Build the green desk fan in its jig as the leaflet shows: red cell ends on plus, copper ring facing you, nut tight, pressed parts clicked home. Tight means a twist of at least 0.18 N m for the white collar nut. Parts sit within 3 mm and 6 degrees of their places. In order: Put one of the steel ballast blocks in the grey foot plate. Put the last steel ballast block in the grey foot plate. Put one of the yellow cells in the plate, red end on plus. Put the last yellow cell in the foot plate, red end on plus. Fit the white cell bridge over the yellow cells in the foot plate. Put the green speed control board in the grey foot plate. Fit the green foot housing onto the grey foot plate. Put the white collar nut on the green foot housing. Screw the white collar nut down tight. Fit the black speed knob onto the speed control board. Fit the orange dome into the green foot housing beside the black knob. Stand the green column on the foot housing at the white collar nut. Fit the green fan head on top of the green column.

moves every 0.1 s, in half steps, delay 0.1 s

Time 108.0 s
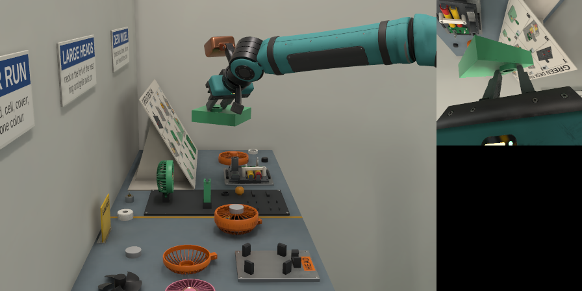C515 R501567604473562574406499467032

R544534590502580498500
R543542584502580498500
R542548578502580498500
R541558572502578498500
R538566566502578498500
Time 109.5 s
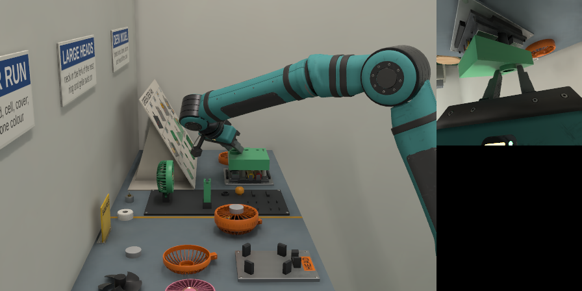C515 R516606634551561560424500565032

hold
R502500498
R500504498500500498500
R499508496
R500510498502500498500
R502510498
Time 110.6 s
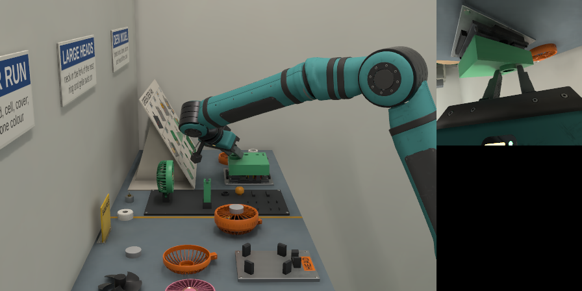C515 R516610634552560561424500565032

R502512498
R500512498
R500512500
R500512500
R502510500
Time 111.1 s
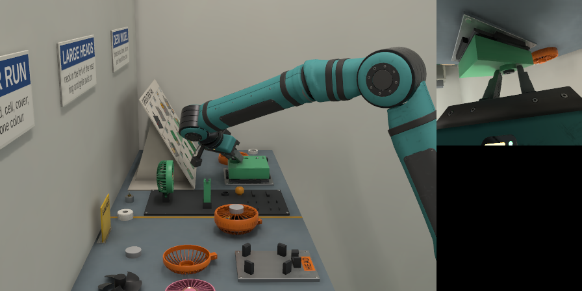C515 R516613634552560561424500565032

hold
hold
hold
R502498498500500500510
R502492500
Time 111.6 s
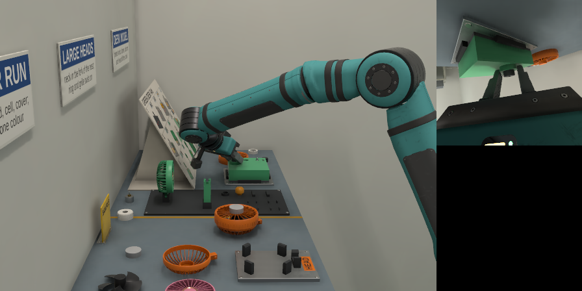C515 R516614634552560561424500565032

R505466503
R510436512498496500500
R523422541498480502500
R537428571496462503500
R546446589496442503500
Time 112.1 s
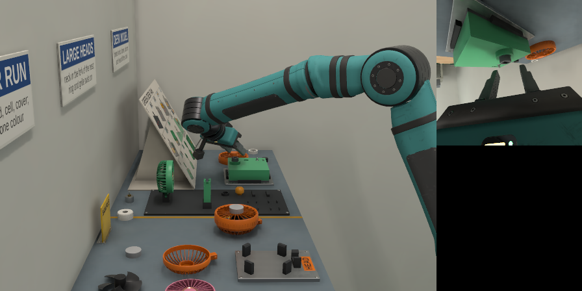C515 R517606637549561563421500561042

R545466596496432503504
R545480592496426503500
R542488590496424503500
R542496588494422503500
R542498586494422503505
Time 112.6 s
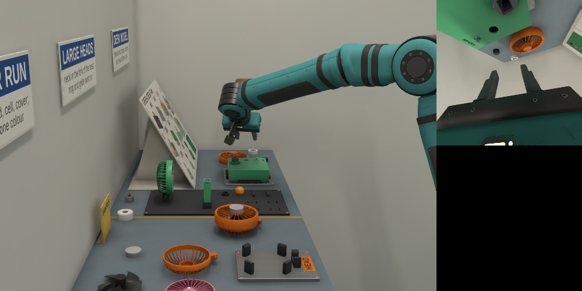C515 R526601655516564575402501521046

R539502580496426501500
R538504575496432501500
R534506565498438500500
R531506560498444502500
R527506552498450502500
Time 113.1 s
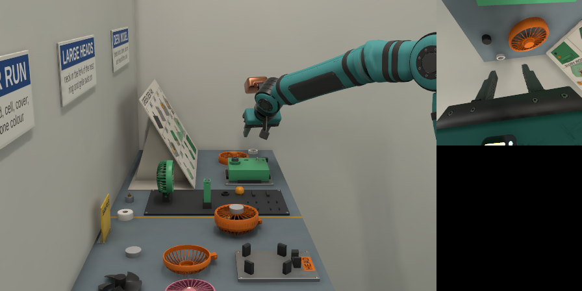C515 R533602671481568571404501474051

R526508546498456500500
R524510543498458498500
R523512541500458498500
R526516542498454498500
R526520544498450498500
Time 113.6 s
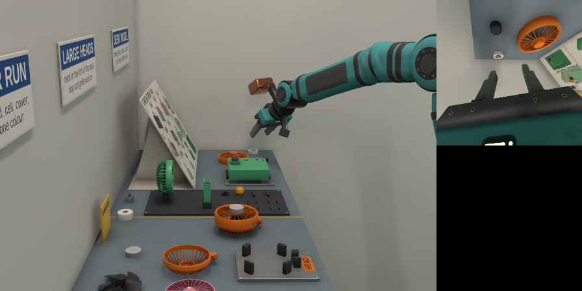C515 R538605680461569561416500446051

R531530551498444498500
R534540557498438498500
R537550558498444500500
R534556555500456500500
R525544538500474500500
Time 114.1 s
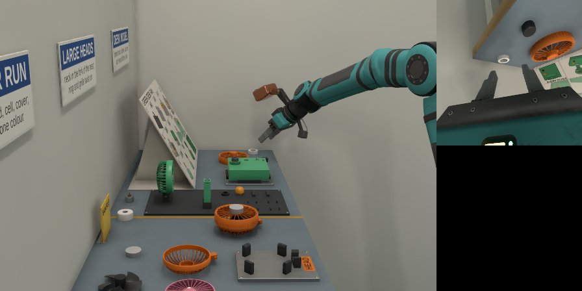C515 R545614692442571540443500418051

hold
hold
hold
hold
R473504517506500509500
R445508534511500516500
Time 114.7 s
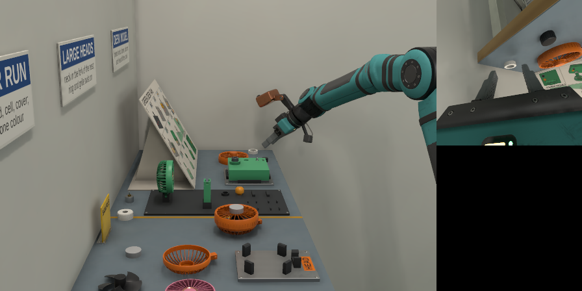C515 R546617695440571537447500415051

R423518548514500524500
R423524548517500525500
R445532534
R469534518508500513500
R489526506
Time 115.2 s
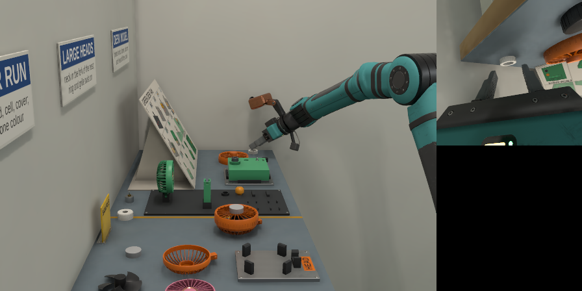C515 R534622703431559542448500415051

hold
R500502498
R500500498500500500477
hold
hold
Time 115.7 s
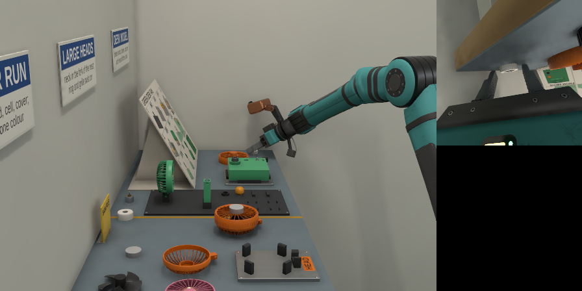C515 R533625703430557543448500415037

R502496498
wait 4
R499494496
R499494494
hold
hold
hold
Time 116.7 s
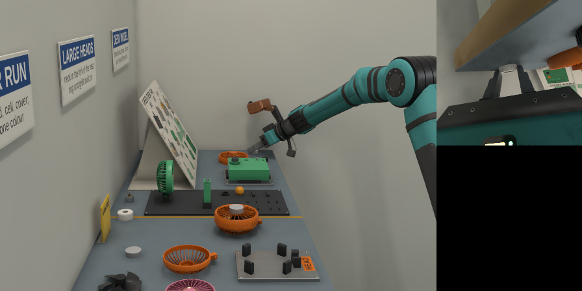C515 R533625703430557543448500415032

hold
R501468494
R498440486
R492408465500496500500
R484392442500492500500
R477396415500488500500
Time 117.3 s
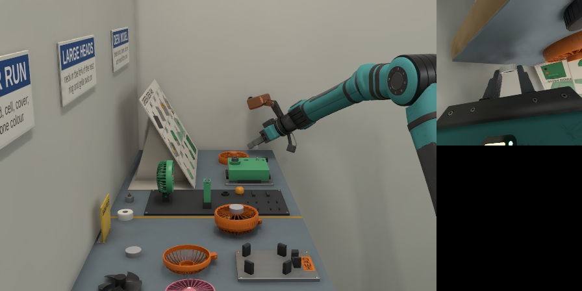C515 R533618702430557543448500415032

R471406393500486500500
R466424378500484500500
R462438369500482500500
R459454363500482500500
R461466361500482500500
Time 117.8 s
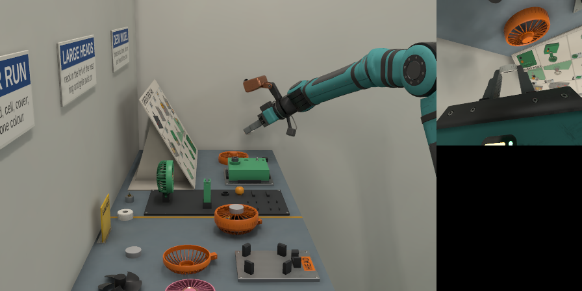C515 R527601682427557536456500410032

R458478357500482500500
R460488357500482500500
R458498355500482500500
R461508359500482500500
R462522369500484500500
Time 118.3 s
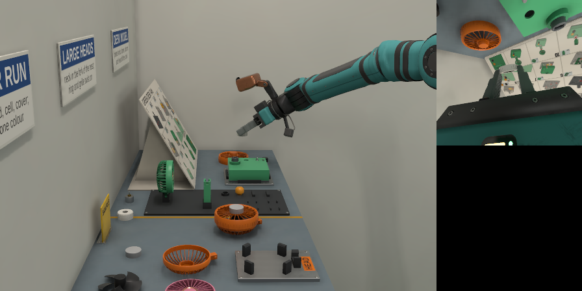C515 R519597655423557528466500406032

R470536386500488500500
R477546415
R486550446
R493536473
R500520488
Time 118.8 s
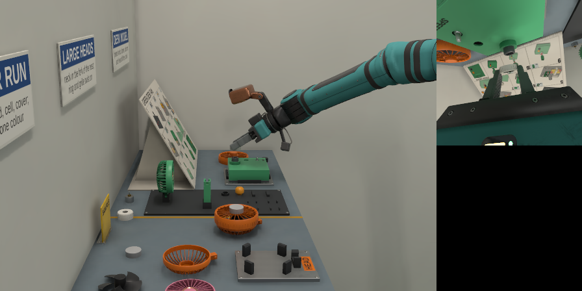C515 R513605634421557522473501404032

R501506496
hold
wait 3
R502498498
R502502498500500502500
R502506498
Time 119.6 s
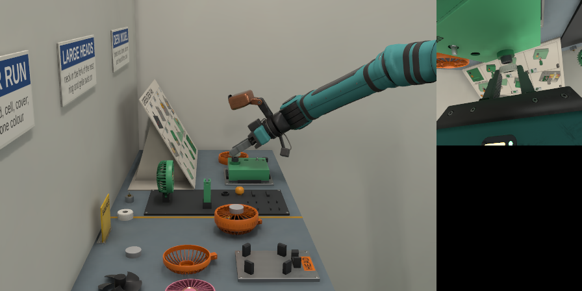C515 R513607633421557522474501404032

R502510498
R500510498
R500512498
hold
R501506496
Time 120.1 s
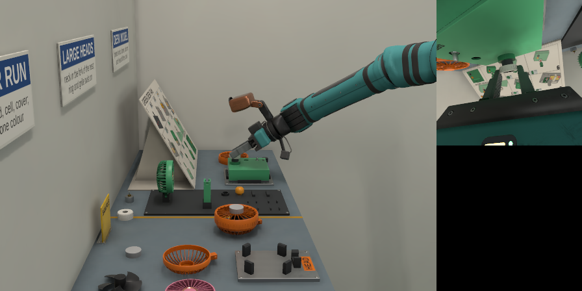C515 R513609633420557522474500404032

R500496498
hold
hold
hold
hold
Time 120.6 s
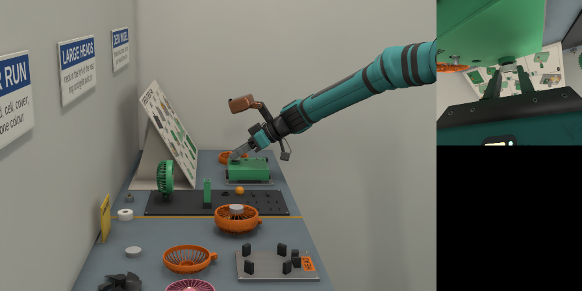C515 R513610633421557522474500404032

R502492498
R502496498500500500511
hold
R501498496499500496500
R501500496495500483500
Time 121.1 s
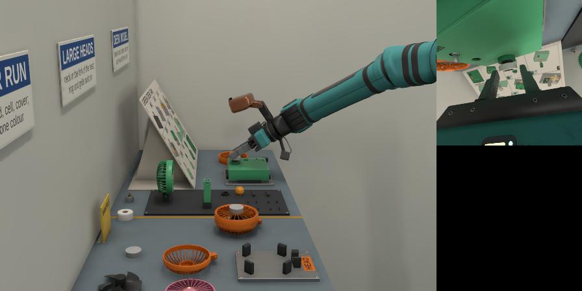C515 R513609633421557522474500404043

R501500496490500469500
R502500498488500457500
R502500498487500451500
R502500498487500449500
R504500499487500449500
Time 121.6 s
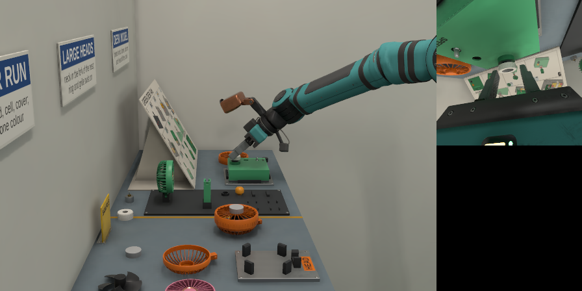C515 R513610633433572518474500403043

R504500499487500451500
R506500499487500451500
R506502497487500451500
R506500497487500449500
R508502497487500449500
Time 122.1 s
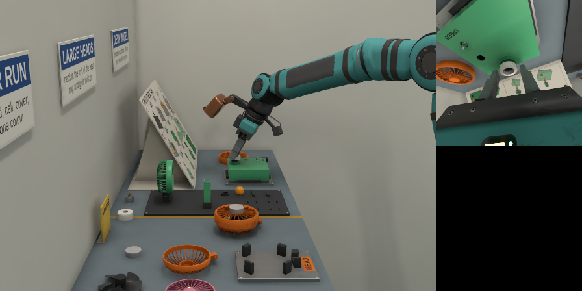C515 R514611633463592510474500403043

R508500497487502449500
R508500497487502451500
R508498497488502455500
R506498497490500469500
hold
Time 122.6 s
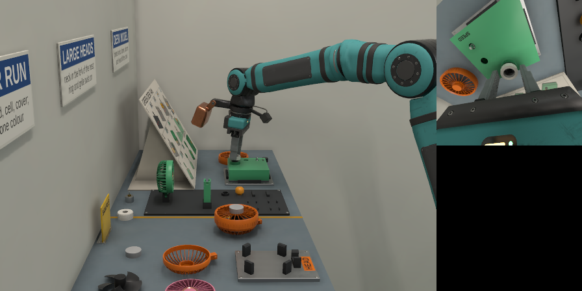C515 R515612633492600502473500404043

hold
hold
R500498498
R500498498500500500485
hold
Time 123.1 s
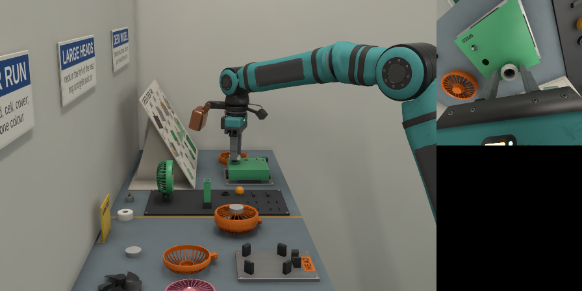C515 R515612633500600500474500404043

hold
hold
R500498498502512500500
R499498496500550500500
R499498496500592500500
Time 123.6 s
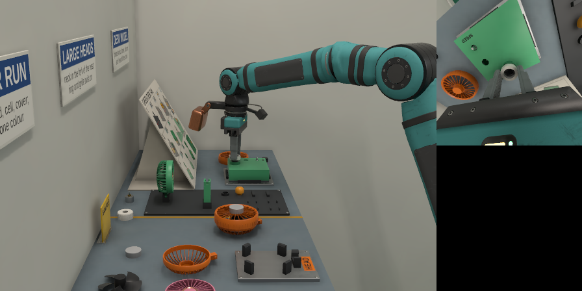C515 R515612633500600500471500404032

R500498498500624500500
R502498498500636500500
R500498498502640500500
R502498498502642500500
R502498498500642498500
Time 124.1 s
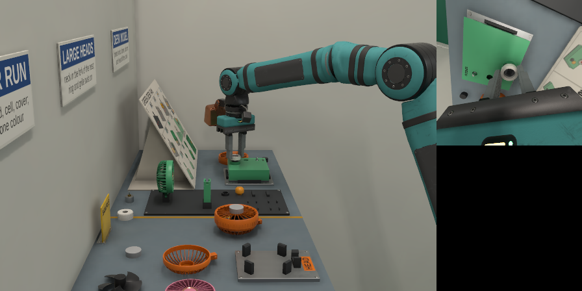C515 R515612632499600500410499456032

R502498500500642498500
R502498500500642498500
R502498500500642498500
R502498500500642498500
R504498499500642498500
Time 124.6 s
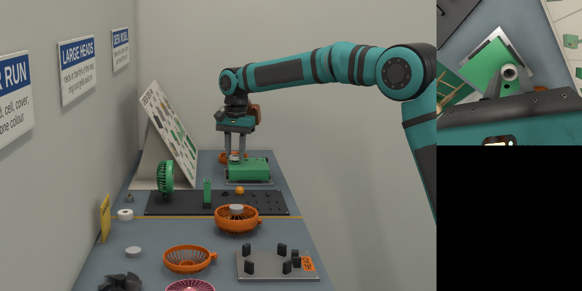C515 R515612633500600500418500557032

R504498497500642498500
R504498497500642498500
R504498497500642498500
R504498497500642498500
R504498497498642498500
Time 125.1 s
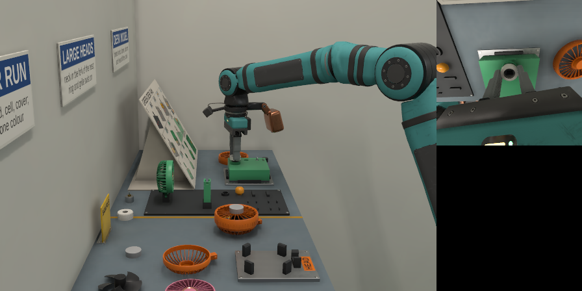C515 R515612633500600501500499600032

R504498497498630498500
R504498497498590500500
R504498497498550500500
hold
hold
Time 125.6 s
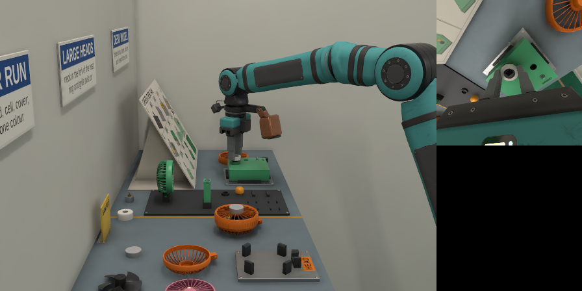C515 R515612633500600500555500584032

hold
R503500495500498498511
R503502495500490498500
R503502495500452498500
R501500496500408500500
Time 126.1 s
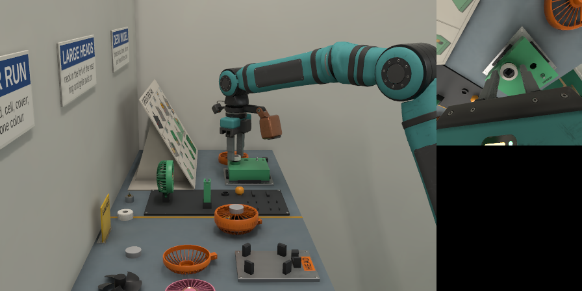C515 R515612633500600500552500586043

R500498498500372500500
R500496498500356500500
R500496498500350500500
R500498498500348500500
R502498498500348500500
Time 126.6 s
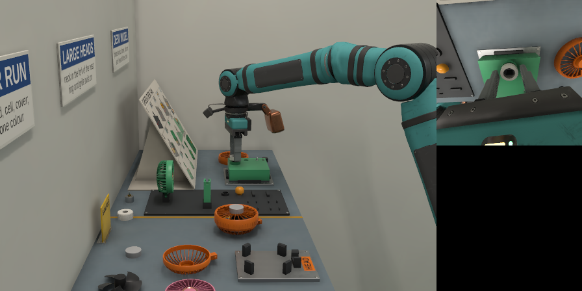C515 R515612633500600500472500596043

R502498498500348500500
R502496498502348500500
R501496496502348500500
R499496496500348502500
R499496496500350502500
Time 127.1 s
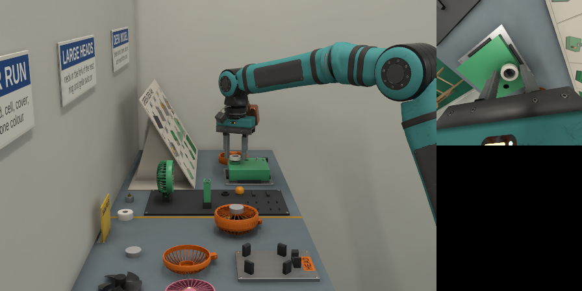C515 R515612633501600500403501525043

R500498498500350502500
R502498498500350500500
R502496498500348500500
R502496498500348500500
R500496498500348502500
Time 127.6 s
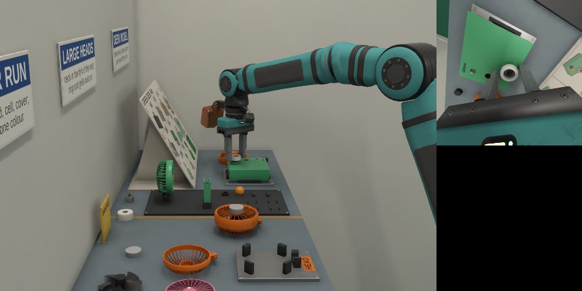C515 R515612633500600500428500431043

R500496498500348502500
R500498498500348500500
R502498498500348500500
R502498498500348500500
R502496498498350500500
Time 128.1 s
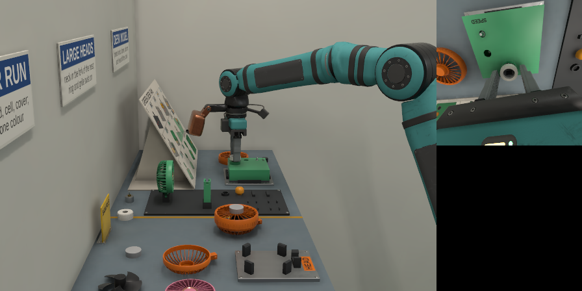C515 R515613633500600500533500405043

R502496498500350500500
R500496498500350500500
R500498498500348500500
R500496498500348500500
R502498498500348498500
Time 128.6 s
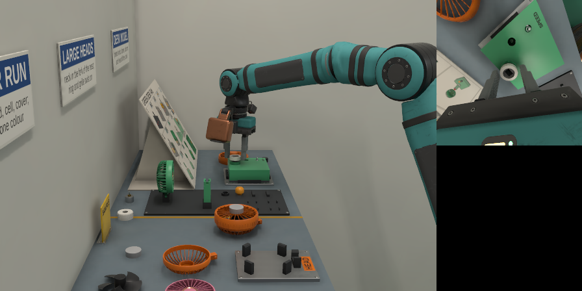C515 R515612633499600500595500469043

R502498498500356498500
R502498498500394498500
R500496498500438500500
hold
R502496498500494500485
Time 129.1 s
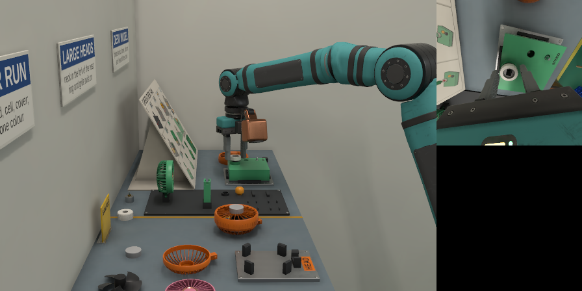C515 R515613633500600499590500544043

hold
hold
R502498498
R502498498500508500500
R502498498500546500500
R502498498500590500500
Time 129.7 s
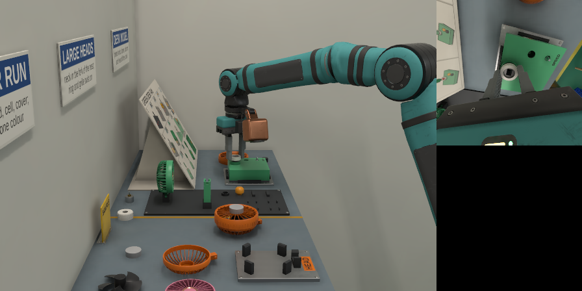C515 R515612633500600499590500543032

R502498498500628500500
R502498498500646500500
R502498498500652500500
R502498498500652500500
R502498498500652500500
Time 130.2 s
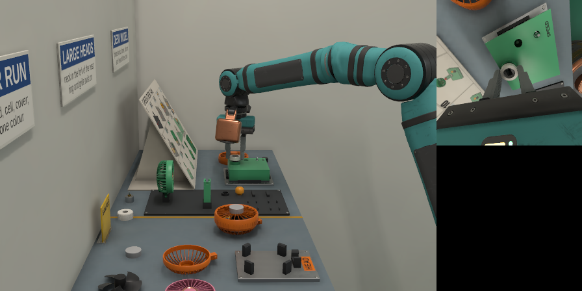C515 R515612633500600499592500461032

R502498498500652500500
R502498498500654500500
R502498498500654500500
R502498498500654500500
R502498498500652500500
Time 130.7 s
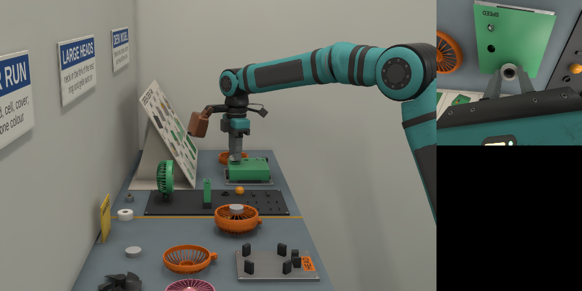C515 R515612633499600500524500403032

R502498498500652500500
R504498497500652500500
R503498495500654500500
R503498495500654500500
R501498496500654500500
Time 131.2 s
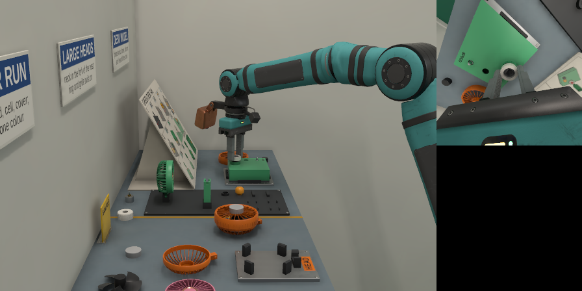C515 R515613633499600501422500437032

R501498496500652500500
R501498496500652500500
R501498496500652500500
R501498496500654500500
R502498498500654500500
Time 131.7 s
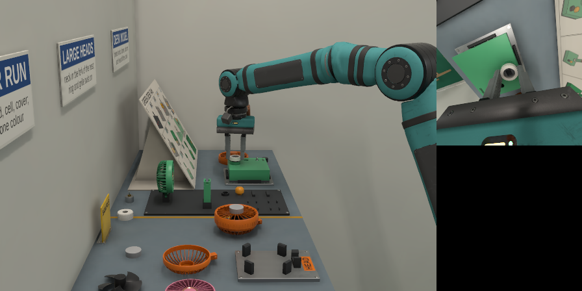C515 R515613633500600501403500524032

R502498498500654500500
R502498498500652500500
R502498498500652500500
R502498498500652500500
R502498498500652500500
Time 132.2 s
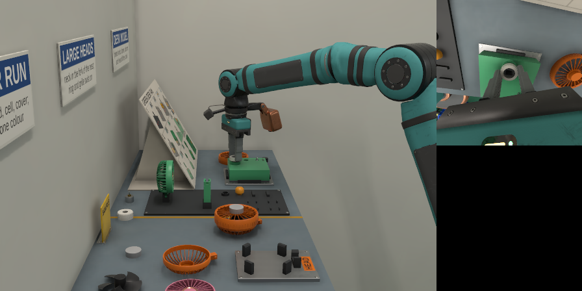C515 R515613633501600500481500598032

R502498498500644500500
R502498498500606500500
hold
hold
hold
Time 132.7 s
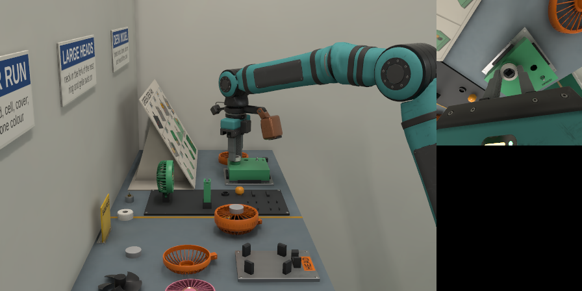C515 R515613632500600500553500585032

hold
hold
R500498498500500500511
R500498500502492500500
R500498500502454500500
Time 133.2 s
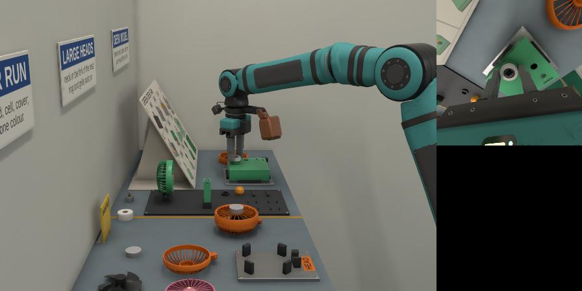C515 R515613633500600499555500583043

R500496498502410500500
R500496498500372500500
R500496498500356500500
R500498498500350500500
R502498498500348500500
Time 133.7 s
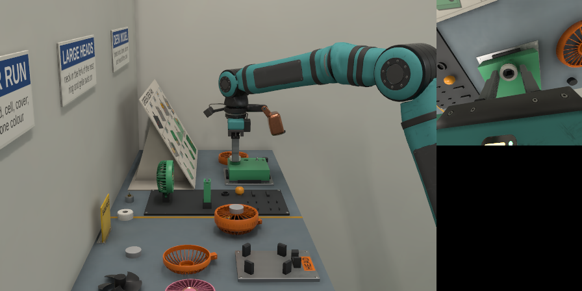C515 R515613633500600500493500600043

R501496496500348500500
R501496496500348500500
R502496498500348502500
R500498498500348502500
R500498498500348502500
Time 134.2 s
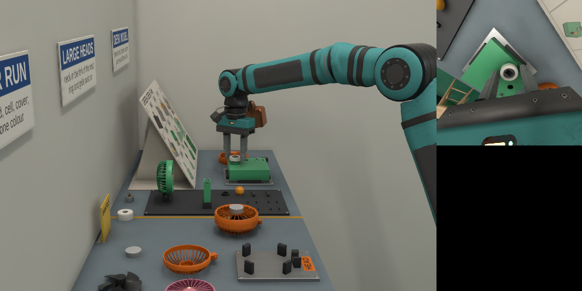C515 R515613633500600500411500545043

R500498498500350502500
R502496498500350500500
R502496498500350500500
R502496498500348502500
R500496498500348502500
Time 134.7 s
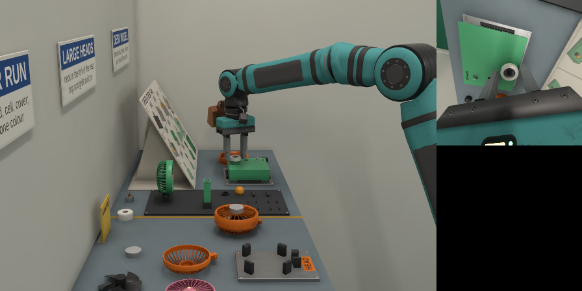C515 R515613633500600500421500439043

R502496498500348502500
R502496498500348502500
R502498498500348500500
R500498498500348500500
R500498498500348500500
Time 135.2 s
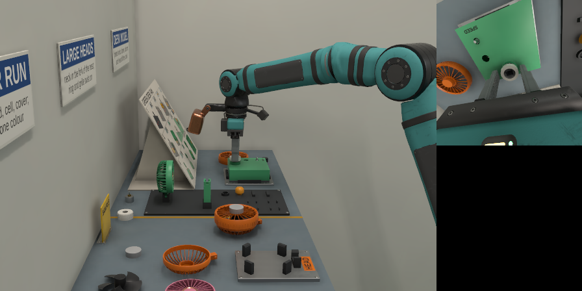C515 R515613633500600500502500400043

R500498498500350500500
R502496498500350500500
R502496498500350500500
R502496498500348500500
R500498498500348500500
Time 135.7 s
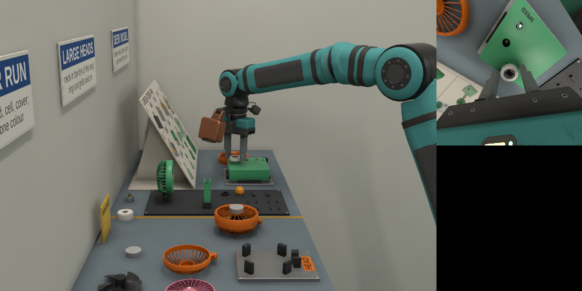C515 R515613633500600500591500459043

R500498498500348500500
R500498498500356498500
R501496496500394498500
hold
R501496496500476500500
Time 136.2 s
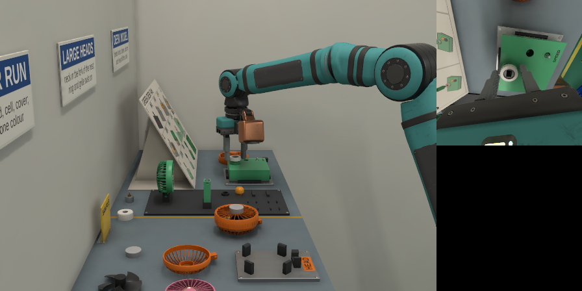C515 R515613633500600500592500539043

R500496498500494500485
R500498498
hold
hold
R502498498500508500500
R502498498500546500500
